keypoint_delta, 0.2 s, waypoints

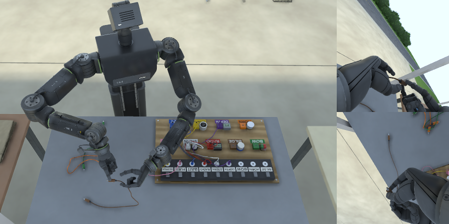R -213 1131 512, 40 30 -87, -6 95 30, 1, tips 13 29 104, 13 51 105, 6 37 56, -9 35 50, -18 34 45. L -160 1136 510, -99 -3 -10, -9 -24 97, 15, tips 13 -20 104, 13 -59 105, 6 -36 63, -8 -34 56, -18 -33 50. Base. Camera 1436, 2 79 61, 100 -3 0

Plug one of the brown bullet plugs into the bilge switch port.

R502500501499504501500496499t501505499i500495499m500500500r500500500l500500500 L501500501500501496499499505t500500500i500500500m500500500r500500500l500500500 B500500500
